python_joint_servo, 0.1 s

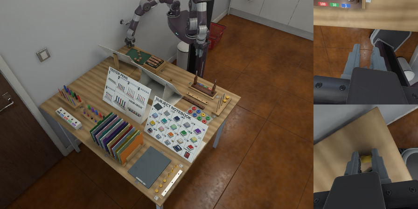R joints -1 53 40 58 -42 33 119, 522 -260 24, 6 -37 -93, -99 -15 -1, 24. L joints 72 -3 20 129 -1 34 -51, 138 430 269, -1 0 -100, 35 -94 -1, 23. Torso joints 795. Base. Camera 1013 1646 1420, -24 -59 -77, -91 41 -3
right.servo_j([-0.024, 0.930, 0.692, 1.005, -0.737, 0.584, 2.081])
right.gripper.move(0.024)
left.servo_j([1.252, -0.044, 0.346, 2.247, -0.021, 0.594, -0.882])
left.gripper.move(0.023)
torso.move(0.795)
base.move(0.000, 0.000, 0.000)

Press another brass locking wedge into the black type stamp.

right.servo_j([-0.025, 0.928, 0.694, 1.008, -0.741, 0.582, 2.077])
right.gripper.move(0.012)
